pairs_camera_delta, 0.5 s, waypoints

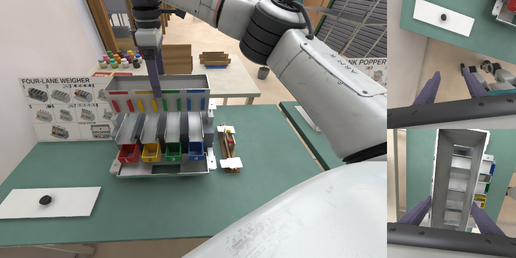R -114 -150 500, 0 69 72, 4 72 -69, 100. L -412 195 188, 0 69 72, 89 -34 32, 61. Base. Head -27 46. Camera 1361, 0 -69 -72

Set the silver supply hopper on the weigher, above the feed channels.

R: position x=-2 y=+7 z=+7 rotation rx=+0.0 ry=+0.1 rz=+0.1 grip=-8 | L: position x=+0 y=+0 z=+0 rotation rx=+0.1 ry=+0.0 rz=+0.0 | base forward=+0 left=+0 turn_left=+0.0
